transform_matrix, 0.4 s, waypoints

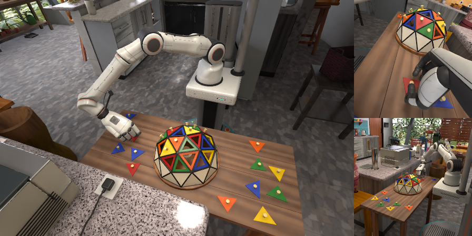R 491 -320 30, -30 8 -95, 23 97 1, 13, tips 24 42 154, 25 91 156, 9 62 105, -14 57 94, -30 55 84. Base. Camera 1008 186 789, -65 -29 -70, -36 93 -4
matrix: -0.924 0.230 -0.305 0.491 0.215 0.973 0.083 -0.320 0.316 0.011 -0.949 0.030; gripper: 0.013; thumb: 0.024 0.042 0.154; index: 0.025 0.091 0.156; middle: 0.009 0.062 0.105; ring: -0.014 0.057 0.094; little: -0.030 0.055 0.084
base: 0.000 0.000 0.000

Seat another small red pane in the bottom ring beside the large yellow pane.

matrix: -0.927 0.227 -0.298 0.490 0.214 0.974 0.075 -0.319 0.307 0.006 -0.952 0.022; middle: 0.009 0.062 0.106; little: -0.030 0.056 0.084
